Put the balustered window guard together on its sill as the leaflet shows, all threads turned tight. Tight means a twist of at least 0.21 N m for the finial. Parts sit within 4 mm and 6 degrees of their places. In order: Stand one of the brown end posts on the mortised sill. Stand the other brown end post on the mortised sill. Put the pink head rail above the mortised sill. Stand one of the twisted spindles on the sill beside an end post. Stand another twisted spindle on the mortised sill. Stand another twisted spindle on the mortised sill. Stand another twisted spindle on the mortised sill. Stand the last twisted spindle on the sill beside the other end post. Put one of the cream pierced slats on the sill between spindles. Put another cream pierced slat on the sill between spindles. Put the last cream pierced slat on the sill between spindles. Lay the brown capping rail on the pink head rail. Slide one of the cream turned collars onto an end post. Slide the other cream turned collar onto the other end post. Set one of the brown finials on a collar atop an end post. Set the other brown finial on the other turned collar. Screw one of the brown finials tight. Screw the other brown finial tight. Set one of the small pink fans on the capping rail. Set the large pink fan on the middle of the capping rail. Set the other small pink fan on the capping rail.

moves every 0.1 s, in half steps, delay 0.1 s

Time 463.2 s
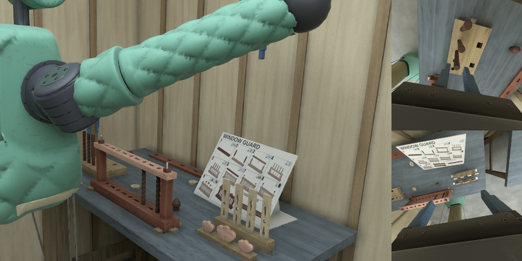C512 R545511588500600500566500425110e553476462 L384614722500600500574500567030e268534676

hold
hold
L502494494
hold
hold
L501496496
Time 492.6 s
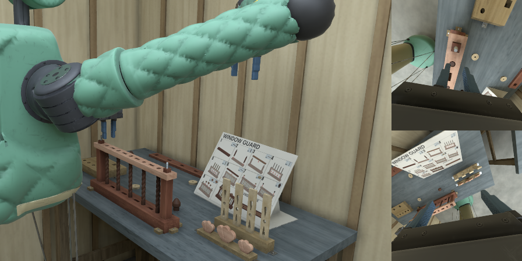C512 R544529587500600500543500410110e554481461 L416602662501600499575500566030e294529691

R491582495500536500460e512526514 L538450586
R491580495500534500460e511524512 L539456588
R492582493502536501460e511526512 L538458590
R492580493503536499460 L538456590
R490580493500536500460 L539456588502500501500
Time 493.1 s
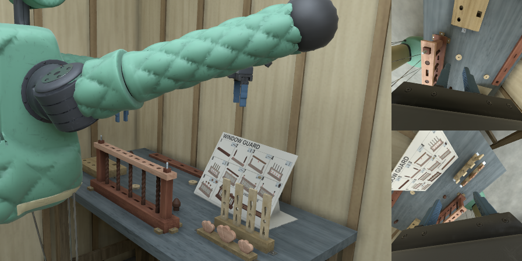C512 R541552587500600500510500401068e557486461 L426589686501600499575500566030e299524693

R492580493500536500477 L538456590
R491580495500536500500e510522522 L539458588
R491584495500536500500 L540456593
R491578495502536501500 L539458588e566478517
R492580493503536499500 L537458587
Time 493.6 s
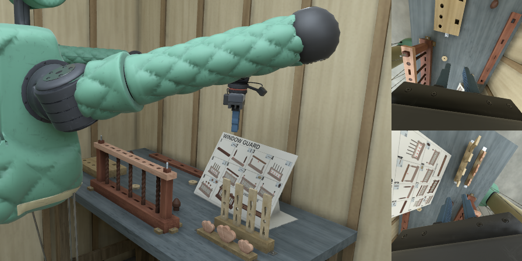C512 R539575586500600499476499403024e559493464 L437578712501600499575500566030e310521697

R492580493501536498500 L535458581
R490582493500536500500e510532533 L532464571
R491578495502536501500e509530530 L522474549
R491578495502536501500e510536533 L512482529
R492576493500534500500e510536533 L505490510
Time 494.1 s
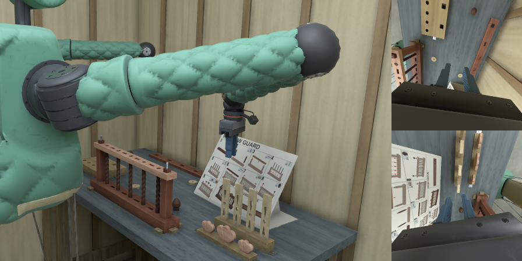C512 R537600586500600500442500419024e562502469 L446569733500600499575500566030e323516700

R492570493500530500500e509534532 L502494501502498501500
R495552496500522500500
R499530497503514499500 L499496496502500501500
R499512497503508499500
R497502495500502500500
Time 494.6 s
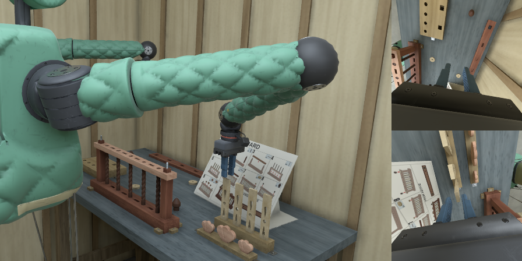C512 R535614585500600500426500433024e563507472 L447568734500600500575500567030e324516700

hold
R501496498
hold
hold
R499496496 L501496496
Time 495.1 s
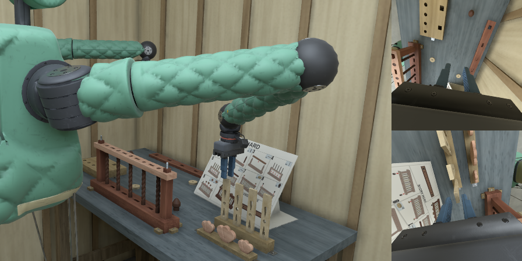C512 R535615585500600500425500433024e564507473 L447568734500600500575500567030e324516700

R500496494
hold
hold
hold
R499504497 L501496496
R498510499
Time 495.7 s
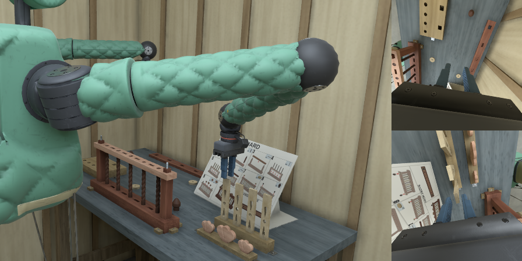C512 R535614585500600500425500433024e564508472 L447568734500600500575500567030e324516700

R500514500
R501514498
hold
hold
R499498497500502500476
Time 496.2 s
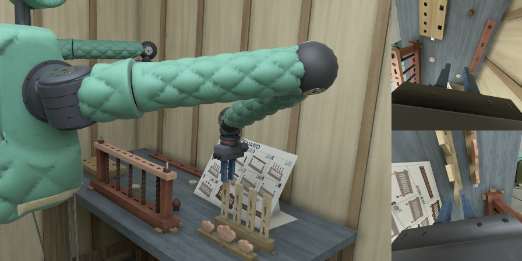C512 R535618585500600500425500433024e564509473 L447568734500600500575500567030e324516700

hold
hold
hold
R499498496
hold
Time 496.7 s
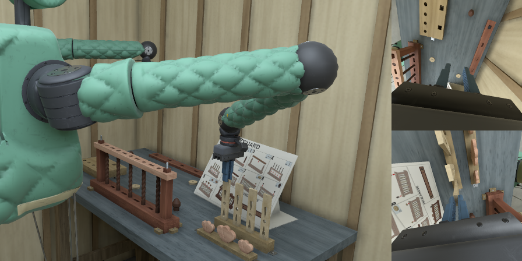C512 R535618585500600500425500434008e564509474 L447568734500600500575500567030e324516700

R499496496
R499486497
R499470497
R496444499e496480505
R488424505e494466506
R460426519e493464527
